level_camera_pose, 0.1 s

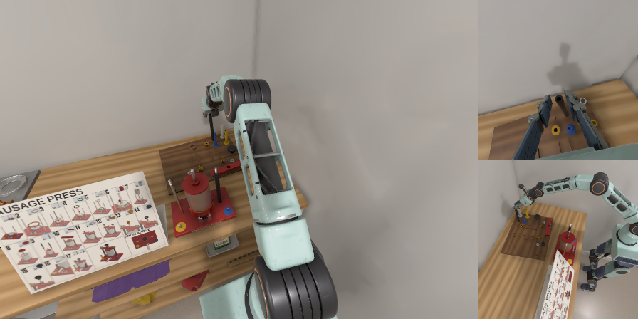R -159 512 875, -24 71 67, 94 0 35, 34. Base. Camera 710, 0 70 71, 100 0 0
R460628469476571567594500535034 B500500500

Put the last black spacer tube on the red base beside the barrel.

R460630469476570567594500535034
